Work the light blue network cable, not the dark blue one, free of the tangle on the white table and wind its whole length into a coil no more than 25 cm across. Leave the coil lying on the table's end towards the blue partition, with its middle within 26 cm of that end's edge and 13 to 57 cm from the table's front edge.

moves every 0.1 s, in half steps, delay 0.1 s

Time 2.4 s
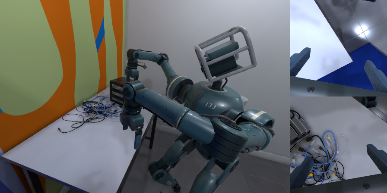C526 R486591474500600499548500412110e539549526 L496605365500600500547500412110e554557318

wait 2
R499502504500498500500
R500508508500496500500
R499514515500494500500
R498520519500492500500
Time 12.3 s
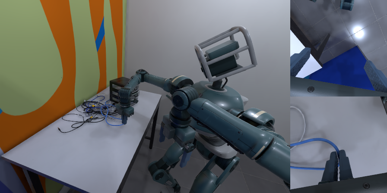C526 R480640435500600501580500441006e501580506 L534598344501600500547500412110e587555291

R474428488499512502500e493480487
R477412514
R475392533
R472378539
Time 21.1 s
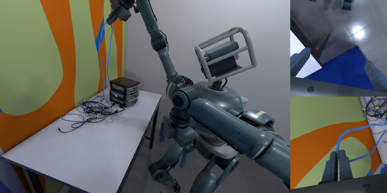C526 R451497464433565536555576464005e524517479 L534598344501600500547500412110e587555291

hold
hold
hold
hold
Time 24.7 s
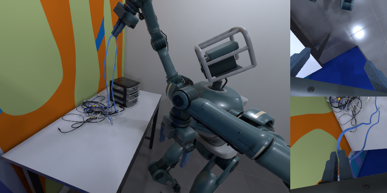C526 R464512437447584513572553455006e523517477 L534598344501600501547500412110e587555291

R512594454490508482500e472524513
R504606454487512480500e467528510
R495614454483518479500e462532505
R489618453482522477500e459534501
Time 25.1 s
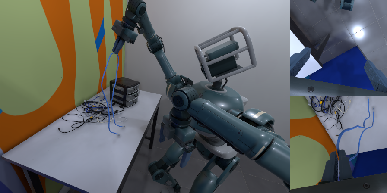C526 R466532427458590509575540448006e517521480 L534598344501600501547500412110e587556291

R485618454482524477500e458536497
R485618454482524477500e459536493
R486618456484524477500e460538489
R488618456486524477500e461538484
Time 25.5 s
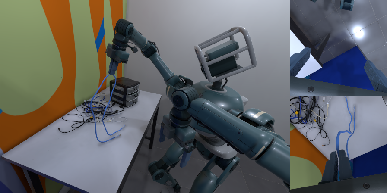C526 R464557417475597503570520431006e508529479 L534598344500600501547500412110e587555291

R485616454486526477500e460540479
R483614453489528480500e463538472
R480614449492530485500e465536463
R477610446496530493500e469534454
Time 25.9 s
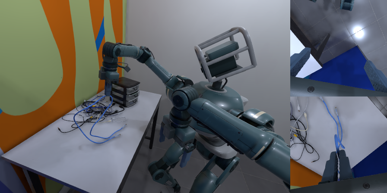C526 R460581408491600498557503418006e500537475 L534598344500600500547500412110e587556291

R473610445497532497500e469536446
R473608445499534496500e472540441
R473608445499534496500e475542436
R472608443500532498500e474556434
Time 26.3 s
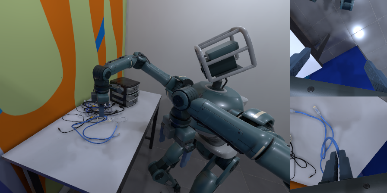C526 R455605396496600497536499407006e494545463 L534598344500600500547500412110e587555291

R472608443498532500500e473570437
R472608443498530499500e480572433
R472604443498526500500
R473594445499516502500
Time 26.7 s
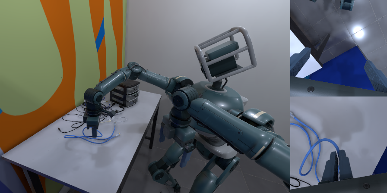C526 R449628385498600498514498401006e489558449 L534598344500600500547500412110e587555291

R476580448497506503500
R479566456497500505500
R485554462
R489542470499500502500
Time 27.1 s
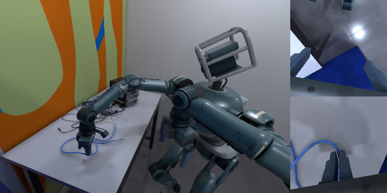C526 R445645374496600497506497400006e489572435 L534598344501600500547500412110e587555291

R491532478499500502500
R493518487
hold
hold
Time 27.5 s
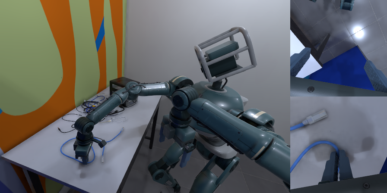C526 R443653369495600496506496400006e491579428 L534598344501600500547500412110e587555291

hold
hold
hold
hold
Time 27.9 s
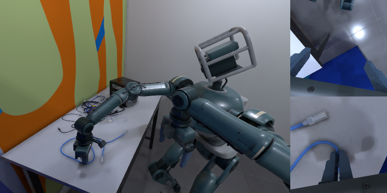C526 R443652369495600496506496400006e491579428 L534598344501600500547500412110e587555291

R500500500500500500539
hold
hold
hold
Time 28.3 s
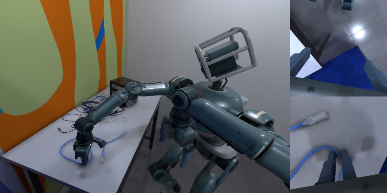C526 R443652369495600496506496400018e491579428 L534598344501600501547500412110e587555291

hold
hold
hold
hold
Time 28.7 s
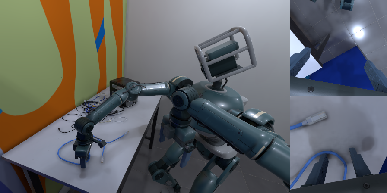C526 R443652369495600496506496400044e491579428 L534598344501600501547500412110e587555291

R500494500
R500482500
R500462502500502500500
R503442505500504500500e499456513
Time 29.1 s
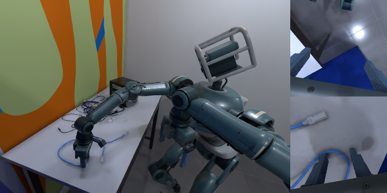C526 R443651369495600496506496400045e490578429 L534598344501600501547500412110e587555291

R513432520500514498500
R533442552499538496500
R550462583501560494500
R562476598501570494500e488448616
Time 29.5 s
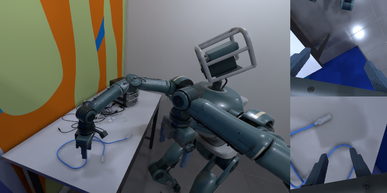C526 R446639374495600496493496400045e489567437 L534598344501600501547500412110e587556291

R566484599503574493500e495468618
R567488601503576493500e502480615
R567494601503576493500e511482610
R566506599501574496500e514500612
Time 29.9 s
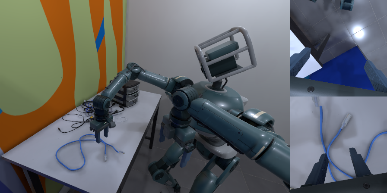C526 R459635394498600499445498417045e488558461 L534598344501600501547500412110e587556291

R566514597501574498500e520510610
R564520598500572500500e524530609
R558520591500568500500e530530600
R549516579500560498500e532524583
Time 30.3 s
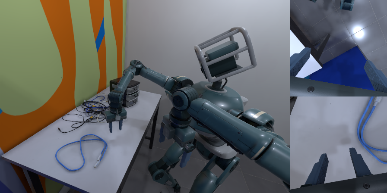C526 R473637415499600499410499456045e492560484 L534598344501600501547500412110e587556291

R541512560501546498500e528526565
R528510543502534500500e520532549
R519508528502522500500
hold
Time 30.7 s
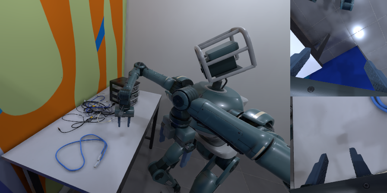C526 R481639428500600499401499490045e498566499 L534598344500600501547500412110e587556291

hold
R500500500500500500500
hold
hold
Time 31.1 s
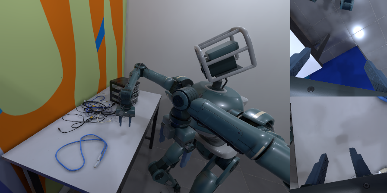C526 R483640430500600500400500494045e499567501 L534598344501600501547500412110e587556291

R492500483500502500490
R484498465500504500500
R474498440500506500500
R465498420500508500500
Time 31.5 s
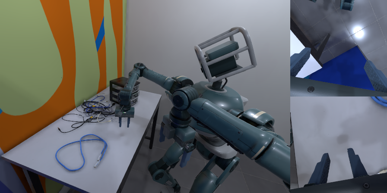C526 R481640427500600500400500496034e497566498 L534598344501600500547500412110e587556291

R458498399500512500500e460478392
R453496386500514500500e468464372
R449496380500514500500e477472368
R447496379500514500500e486494370
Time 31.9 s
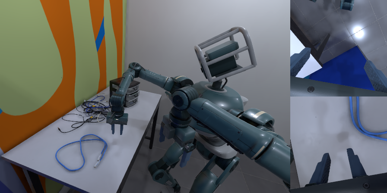C526 R473639407500600500400500504035e489562476 L534598344500600500547500412110e587555291

R447496379498514500500
R447496381499514502500
R453504394500512502500
R461516413500510500500
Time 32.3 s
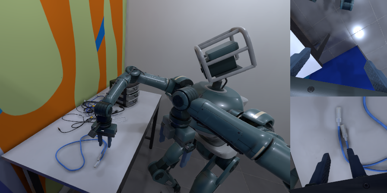C526 R462638382501600500401501514035e487563449 L534598344501600500547500412110e587556291

R475526444498506500500
R485532473499504502500
R494522493
R498510499
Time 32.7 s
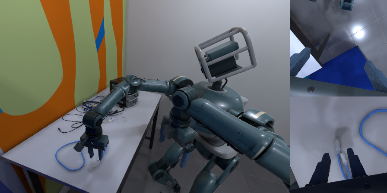C526 R456643368501600500402501519035e489571433 L534598344500600500547500412110e587556291

hold
hold
R504508499500498500500
R507518496
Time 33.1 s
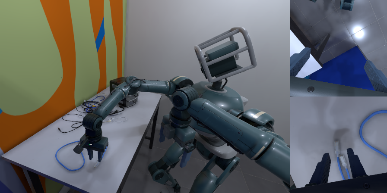C526 R456644368500600500402500519035e489572433 L534598344501600500547500412110e587556291

R507530496500496500500e502506491
R505534497e502510489
R502532500
R500526500
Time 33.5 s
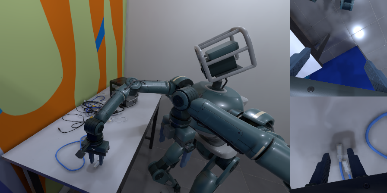C526 R457650367500600500401500517035e490573432 L534598344501600501547500412110e587556291

R500514500
hold
hold
hold
R500500500500500500466
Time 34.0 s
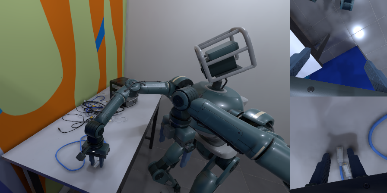C526 R457653367500600500402500517035e490576431 L534598344501600501547500412110e587556291

hold
hold
hold
hold
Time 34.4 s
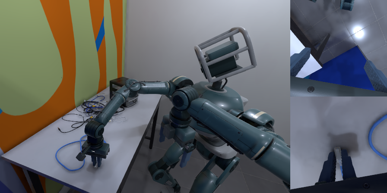C526 R457653367500600500402500517012e490576431 L534598344501600500547500412110e587556291

hold
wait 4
R510488508500498500500
R521476518500494500500
R536466539500486500500
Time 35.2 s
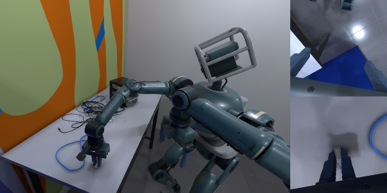C526 R458652368500600500401500517012e489575432 L534598344501600501547500412110e587556291

R549470558500478500500
R551480578501462498500
R550492591501446498500e491474594
R544500599501424498500e497480599
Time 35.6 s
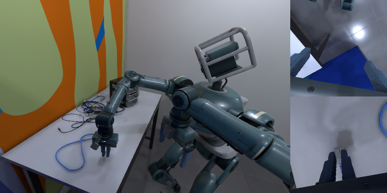C526 R467646379499600500400499500012e487567447 L534598344501600501547500412110e587556291

R536500600500404498500e503486600
R530500600501392498500
R527500598502386500500
R526500594502384500500
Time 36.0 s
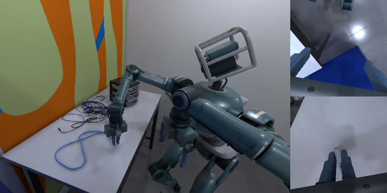C526 R475646399500600499420500440012e487564468 L534598344501600501547500412110e587556291

R527500590502384500500e524510593
R530500585501384498500e528510586
R534500584501384498500
R540502583501384498500e542530591
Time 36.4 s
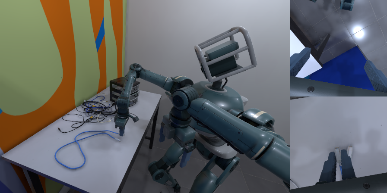C526 R481646418500600500491500400012e492566488 L534598344501600501547500412110e587555291

R544500582500384500500
R546500584500384500500
R546498584502382500500
R542500585502382500500
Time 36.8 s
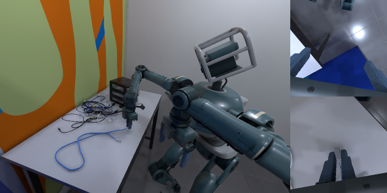C526 R490646436500600499567500426012e503573508 L534598344501600501547500412110e587556291

R539500585502384500500
R532500585502388500500
R525500582502392500500
R512500577501394498500
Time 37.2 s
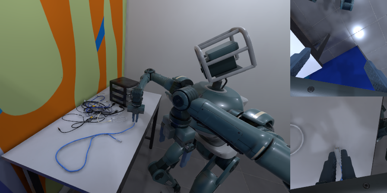C526 R498646454499600500600501500012e521582525 L534598344501600501547500412110e587556291

R501500574502394500500
R480500556502398500500
R459500528500406500500
R435500486500422500500
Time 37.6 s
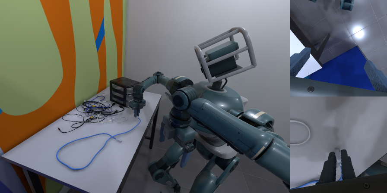C526 R498646469500600500573500568012e538588532 L534598344500600501547500412110e587556291

R422502446500440500500
R418502421500460500500
R423502409500476500500e386456424
R442504417500496502500e406460425
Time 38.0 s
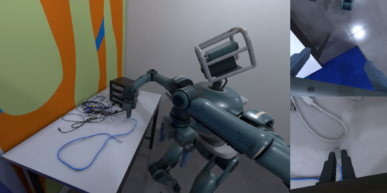C526 R483647460501600500536500593012e521582524 L534598344500600500547500412110e587556291

R462508435500518502500
R492514467499544502500
R525518500498568500500
R540518519498576500500
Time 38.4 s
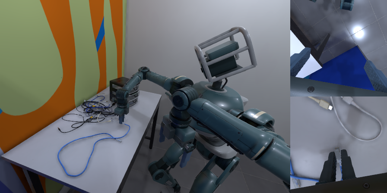C526 R475648447500600501546499589012e507576513 L534598344501600500547500412110e587555291

R538516522500568500500
R526514516500552500500
R519510510500538500500
R512504506500522500500
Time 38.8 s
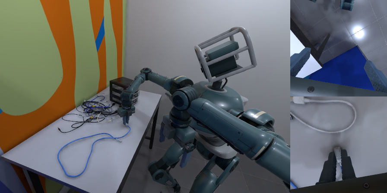C526 R482652451500600500582500558012e512579517 L534598344501600501547500412110e587556291

R505500503
hold
hold
R500498502
R506486507500506500500
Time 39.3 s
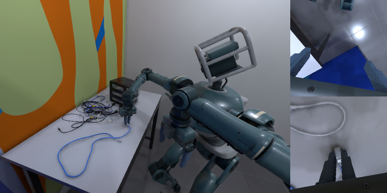C526 R484652451500600500587500549012e513580518 L534598344501600501547500412110e587556291

R511470514500512500500
R520454524500520500500
R527444535500526500500
R536448547500532500500
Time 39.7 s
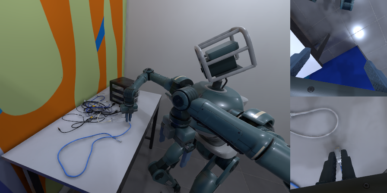C526 R486647454500600500591500542012e517580522 L534598344501600501547500412110e587556291

R540460558502536500500e575534538
R542474566501538498500
R543486568500538498500
R539504571500534500500
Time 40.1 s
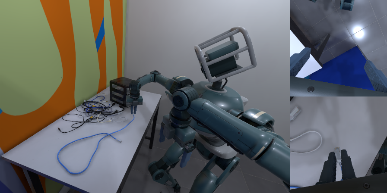C526 R494638466500600500598500518012e533587530 L534598344501600501547500412110e587556291

R534522568502530500500e592538517
R527544553502522500500e576528509
R518560535500514500500e557516505
R508558519e529504501
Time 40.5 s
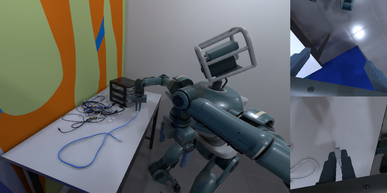C526 R501642479500600500600500496012e552595534 L534598344501600501547500412110e587555291

R502544508e510502500
R500524502
hold
hold
